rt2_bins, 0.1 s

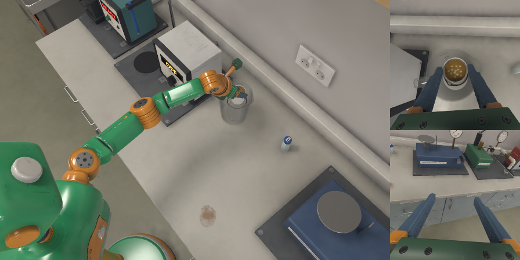R 324 -261 306, 81 32 -50, 44 -89 13, 80. L 443 571 165, 34 47 -82, 81 -59 0, 52. Camera 443 -91 1107, -12 46 -88, 99 12 -7

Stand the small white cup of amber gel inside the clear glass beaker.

0 128 128 128 128 128 128 0 128 129 120 128 128 128 99
